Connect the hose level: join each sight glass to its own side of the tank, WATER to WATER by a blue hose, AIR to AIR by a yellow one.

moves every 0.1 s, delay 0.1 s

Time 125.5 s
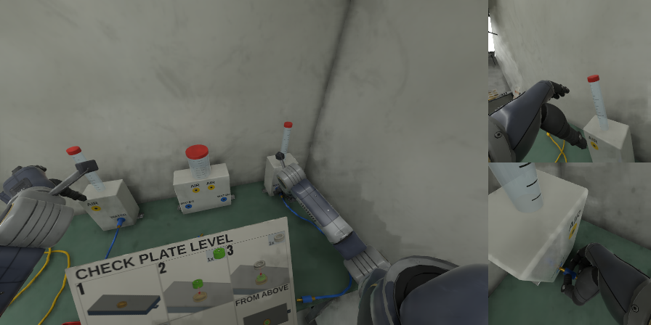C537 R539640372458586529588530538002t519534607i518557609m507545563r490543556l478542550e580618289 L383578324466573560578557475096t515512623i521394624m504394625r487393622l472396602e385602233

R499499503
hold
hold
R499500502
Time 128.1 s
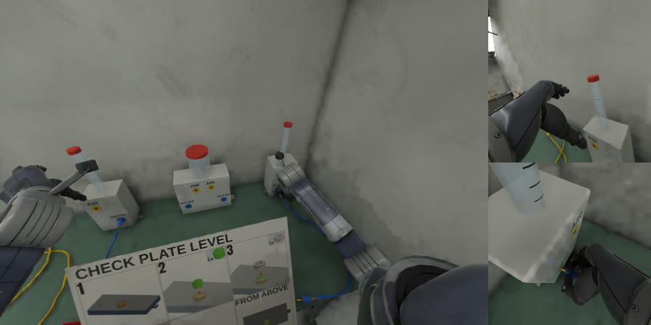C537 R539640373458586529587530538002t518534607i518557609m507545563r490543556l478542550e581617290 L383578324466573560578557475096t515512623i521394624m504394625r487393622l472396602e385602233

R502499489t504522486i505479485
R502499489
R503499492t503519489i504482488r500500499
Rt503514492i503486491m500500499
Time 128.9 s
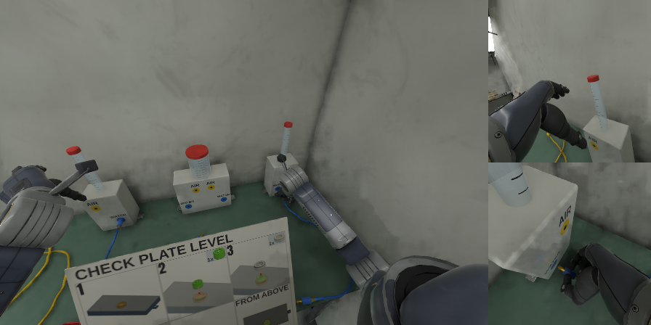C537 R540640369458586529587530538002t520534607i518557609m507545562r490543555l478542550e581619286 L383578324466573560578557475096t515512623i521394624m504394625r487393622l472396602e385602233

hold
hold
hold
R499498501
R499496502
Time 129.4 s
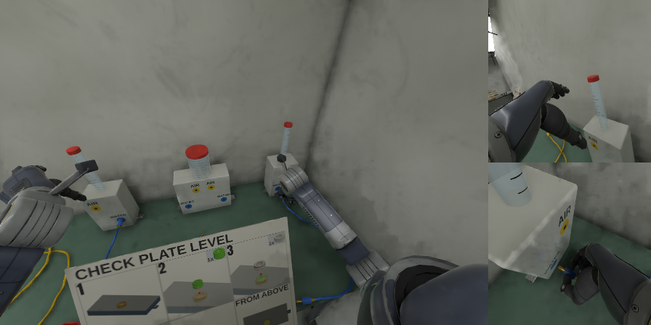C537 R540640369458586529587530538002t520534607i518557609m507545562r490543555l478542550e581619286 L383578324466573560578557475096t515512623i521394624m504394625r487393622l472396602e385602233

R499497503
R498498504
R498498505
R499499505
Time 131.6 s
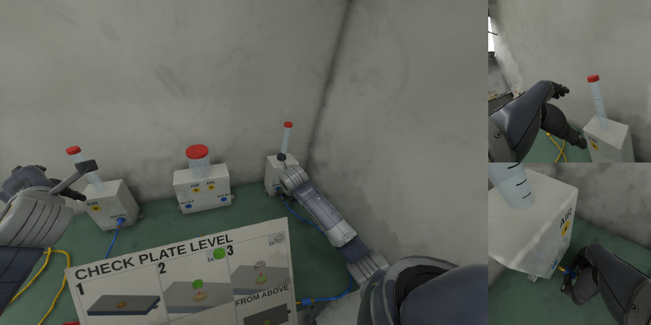C537 R540639369458586529587530538002t520534607i518557609m507545562r490543555l478542550e582619287 L383578324466573560578557475096t515512623i521394624m504394625r487393622l472396602e385602233

R500502502
R500502503
R500500504
R499499505
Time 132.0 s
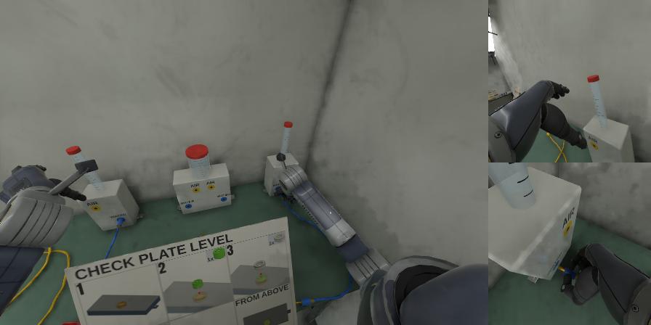C537 R539640370458586529587530538002t520534607i518557609m507545562r490543555l478542550e581618288 L383578324466573560578557475096t515512623i521394624m504394625r487393622l472396602e385602233

R499499504
R500500503
hold
R500499500
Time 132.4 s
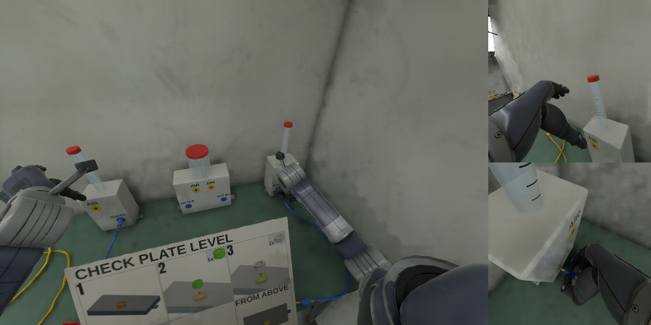C537 R539640372458586528588530538002t519534607i518557609m507545562r490543555l478542550e581618289 L383578324466573560578557475096t515512623i521394624m504394625r487393622l472396602e385602233

hold
hold
R499499503498502500500t502514492i503486491m500500501r500500501
R497498506497504500500t502516491i503484490
R496497509498503499500t503519489i504482488
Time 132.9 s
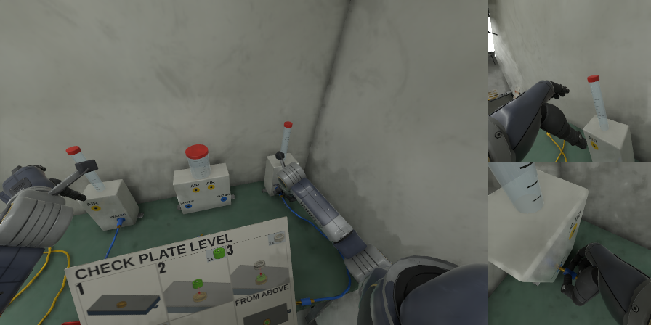C537 R539640373458586528588531537002t519534607i518557609m507545562r490543555l478542550e580617291 L383578324466573560578557475096t515512623i521394624m504394625r487393622l472396602e385602233

R494497511t504521488i505480486
R493498511t505523486i505478484
R493498512t503523485i505477483
hold
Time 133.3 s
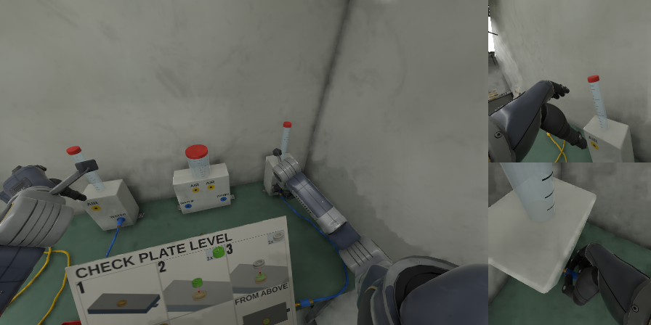C537 R538639375460588527589530533002t517534606i518557609m507545563r490543556l478542550e578615296 L383578324466572560578557475096t515512623i521394624m504394625r487393622l472396602e385602234

hold
R498500502
R500501499
R500501499
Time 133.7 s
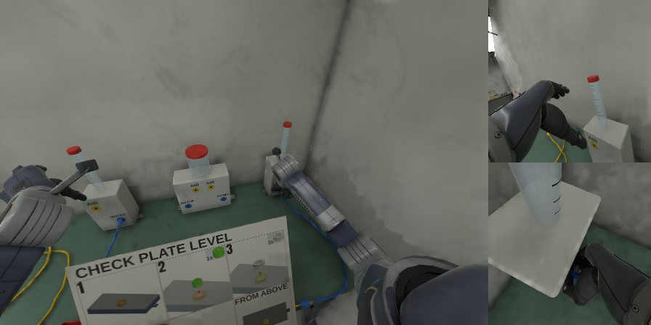C537 R537639377460588527589531533002t516535606i518558609m507545563r490543556l478542550e578615296 L383578324466573560578557475096t515512623i521394624m504394625r487393622l472396602e385602234

hold
hold
R500501497
R500501495t503518490i504482488
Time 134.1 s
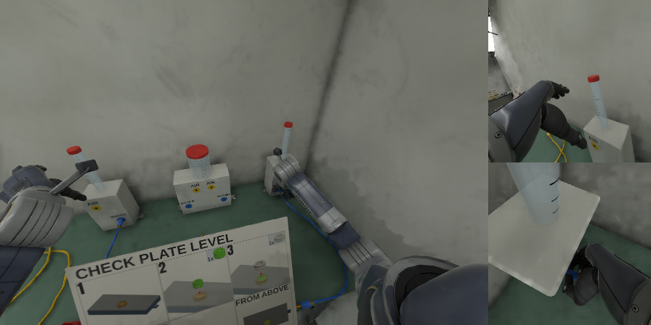C537 R538639376460587528589530533002t517535606i518557609m507545563r490543556l478542550e578615295 L383578324466573560578557475096t515512623i521394624m504394625r487393622l472396602e385602233

R500501497t500506497i501493497
R499501499t499499500i500501500
Rt499498500i500502500
Rt499496501i500503500
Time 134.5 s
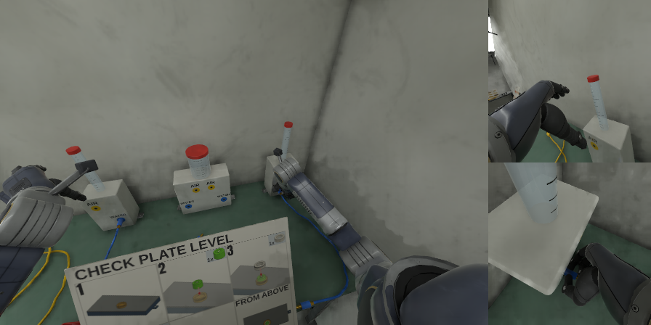C537 R538639375460587528589530534002t517534607i518557609m507545563r490543556l478542550e579615294 L383578324466573560578557475096t515512623i521394624m504394625r487393622l472396602e385602233

Rt499495501i499504500
R500499499t499490501i499512499m500499505r500498503l500500503e503497501
R501493496500498500500t500493500i499509498m500498507r500497504l500499504
R502487492501494499500t501498499i500505499m500498507r500500505l501497506
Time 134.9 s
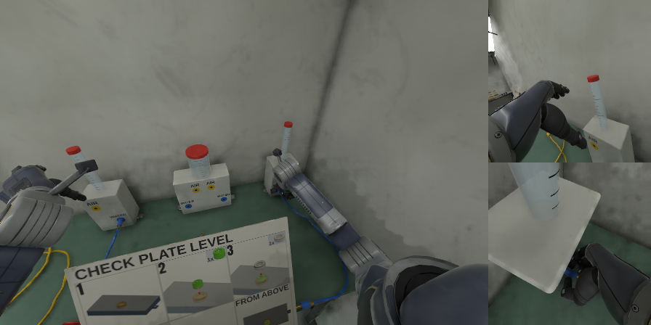C537 R538639375460587527589530534013t516527608i517565609m507545564r490542557l478542551e579615294 L383578324466573560578557475096t515512623i521394624m504394625r487393622l472396602e385602233

R506484483502490498500m500500506r500499503l501498503
R510484475502486498500i500499500r500500502l501498504
R511485470502484498500m499500503r500500502e518505477
R510486469502483497500r500500502
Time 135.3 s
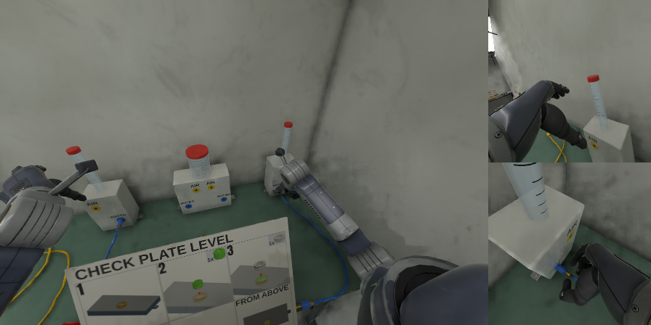C537 R540633368458588523584527547017t517525607i517570608m507544572r490541562l479539557e584616289 L383578324466573560578557475096t515512623i521394624m504394625r487393622l472396602e385602233

R507488474503483497500m500500501r500500502l500500502
R505489479503483498500r500500502
R505491481502484499500r500500502
R507492481502484499500e511501479
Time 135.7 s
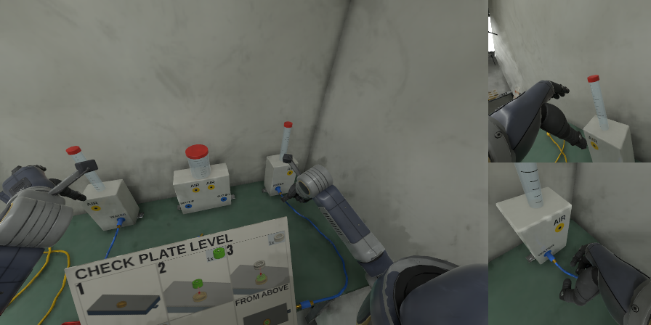C537 R543627357457589516570522568016t517525607i517569608m506543574r490541564l479539560e590618279 L383578324466573560578557475096t515512623i521394624m504394625r487393622l472396602e385602233

R508490477503483498500e511501477
R507487474503484499500e509502476
R505488477502489499500e506501482
R503491484501493499500
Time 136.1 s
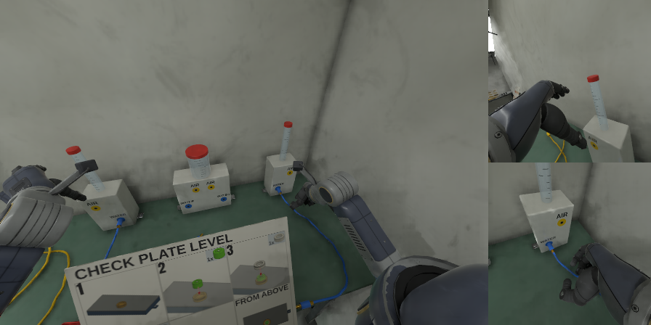C537 R546624348456589510553517583016t517525607i517569608m506544574r490541566l479539560e594619268 L383578324466573560578557475096t515512623i521394624m504394625r487393622l472396602e385601233

R501496492500496500500
hold
R500499499
hold
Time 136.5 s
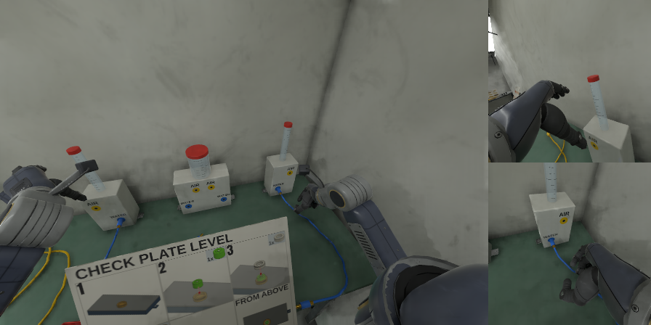C537 R547621342455589507545516588016t517525607i517569608m506544574r490541566l479539560e595619265 L383578324466573560578557475096t515512623i521394624m504394625r487393622l472396602e385602233

hold
B493503499
B482508498
B470513497
